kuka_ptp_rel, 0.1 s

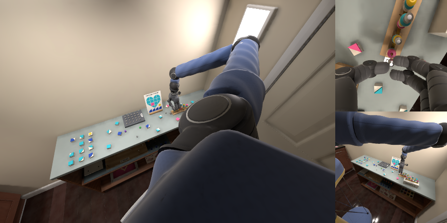R joints 56 92 -87 103 -59 -6 -63, 445 -753 79, 0 0 -100, -95 30 0, 3, tips 0 -15 158, 15 13 161, -15 8 159. Torso joints 915. Base. Head -58 48. Camera 94 -79 879, 35 -57 -75, -85 -52 0

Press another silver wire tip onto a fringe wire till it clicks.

PTP_REL {A1 -0.18, A2 0.02, A3 -0.12, A4 -0.26, A5 0.32, A6 0.10, A7 -0.27}
GRIP(0.0)
